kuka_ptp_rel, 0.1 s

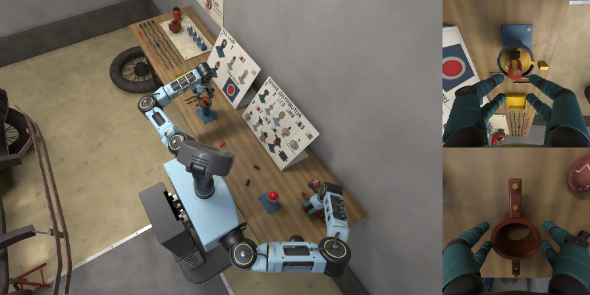R joints 102 37 -124 87 102 -65 44, 534 -210 39, -1 0 -100, 100 0 -1, 84, tips 19 -50 131, 19 50 131, -19 50 131, -19 -50 131. L joints 120 106 -107 107 70 -101 -3, 352 586 176, 3 27 -96, -100 3 -3, 38, tips 18 27 131, 19 -27 131, -19 -25 131, -19 25 131. Torso joints 726. Base. Camera -23 -265 1219, 24 42 -87, 87 -50 0

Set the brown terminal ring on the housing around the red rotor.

R: GRIP(84.4)
L: PTP_REL {A1 0.14, A2 -0.42, A3 0.55, A4 -0.30, A5 0.25, A6 -0.63, A7 -0.10}
L: GRIP(37.8)
